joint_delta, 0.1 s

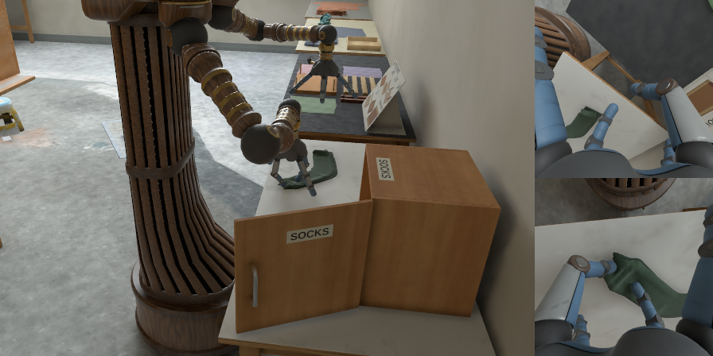R joints 52 64 -120 132 48 -85 49, 414 -105 819, 5 4 -100, 77 63 6, 44, tips 0 -32 178, 146 0 157, 0 32 179, -142 0 161. L joints 84 73 -93 123 74 -97 -54, 514 434 979, 0 0 -100, 5 100 0, 40, tips 0 30 179, 146 0 158, 0 -29 179, -145 0 158. Torso joints 384. Base. Camera 505 -1692 1655, -10 88 -46, 99 12 2

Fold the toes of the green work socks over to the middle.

R501498498498492506499494t500503501i500500500m500496500r495500496 L500500501500501500500499t500500500i500500500m500500500r500500500 B500500500
